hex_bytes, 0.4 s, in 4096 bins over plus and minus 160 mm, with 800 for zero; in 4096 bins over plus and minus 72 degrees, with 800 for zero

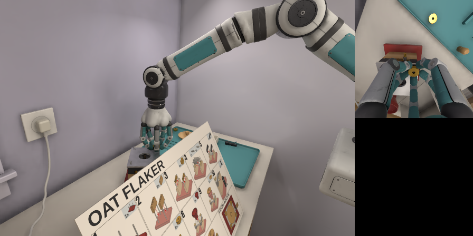R -63 354 640, 0 100 0, 69 0 -72, 24, tips 0 -20 147, 20 -6 146, 12 16 147, -12 16 147, -19 -6 147. Base. Camera 1259, 1 36 93, 100 -4 0

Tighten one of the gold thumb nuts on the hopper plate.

7FC8047FE8007FA695EA880083A7E37B181B7E37C57B47DB8317AF7D186981A7DC800800800
